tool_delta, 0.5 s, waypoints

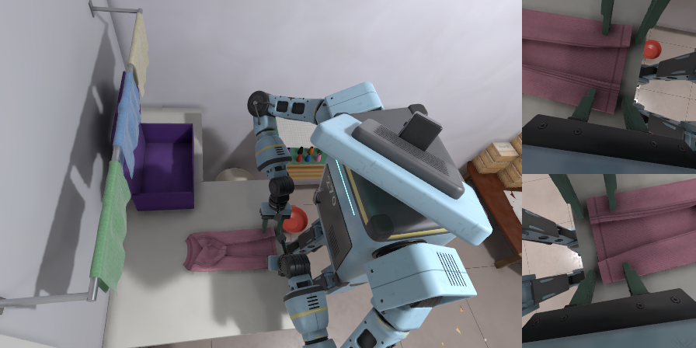R 191 1117 499, -4 91 -42, -99 -10 -12, 48. L 204 1117 380, -14 91 38, 99 11 11, 47. Base. Camera 1139, 11 82 56, 99 -13 0

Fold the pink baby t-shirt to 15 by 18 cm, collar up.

R497499507500500500500 L496501508 B500500500
